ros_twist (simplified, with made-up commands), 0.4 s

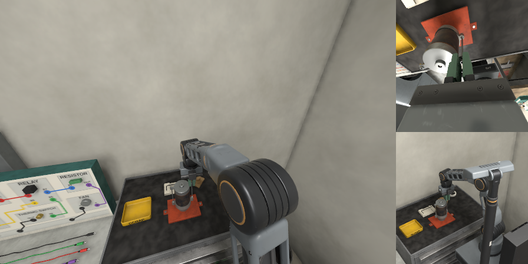R 470 59 182, -1 0 -100, -8 -100 0, 7. Base. Camera 29 144 673, 86 -23 -46, -25 -97 0

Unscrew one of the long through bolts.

twist: {linear: {x: 0.000, y: -0.001, z: -0.002}, angular: {x: 0.00, y: 0.02, z: 0.00}}
gripper: {position: 0.022}
cmd_vel: {linear: {x: 0.000, y: 0.000}, angular: {z: 0.000}}
